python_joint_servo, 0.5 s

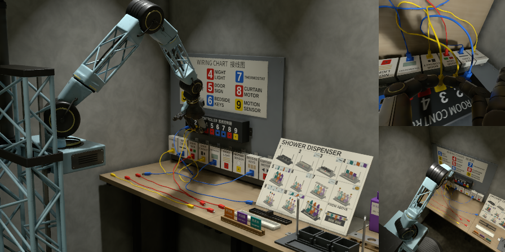R joints 27 37 32 105 2 18 -91, 824 43 232, 41 30 -86, 3 94 34, 7, tips 0 -18 157, 30 126 155, 0 12 160, -30 126 156. Torso joints 510. Base. Camera -884 -1632 700, 69 70 -18, 71 -70 0
arm.servo_j([0.479, 0.651, 0.557, 1.829, 0.038, 0.318, -1.584])
arm.gripper.move(0.007)
arm.move_thumb(0.000, -0.018, 0.157)
arm.move_index(0.030, 0.126, 0.155)
arm.move_middle(0.000, 0.012, 0.160)
arm.move_ring(-0.030, 0.126, 0.156)
torso.move(0.510)
base.move(0.000, 0.000, 0.000)

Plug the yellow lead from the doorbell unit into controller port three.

arm.servo_j([0.492, 0.663, 0.572, 1.819, 0.032, 0.317, -1.603])
arm.gripper.move(0.000)
arm.move_thumb(0.000, -0.010, 0.154)
arm.move_index(0.030, 0.126, 0.156)
arm.move_middle(0.000, -0.001, 0.153)
